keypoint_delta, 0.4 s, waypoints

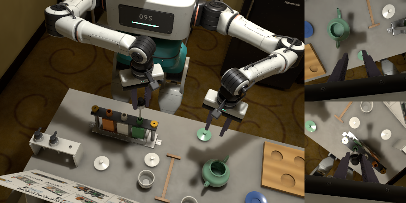R 5 877 629, 0 100 0, -96 0 -28, 31. L 266 927 566, 0 100 0, -90 0 43, 42. Base. Camera 1110, 4 81 59, 100 -5 0

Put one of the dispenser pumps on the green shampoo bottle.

R500570500470499490529499508 L500500500500500500500500500 B499500500
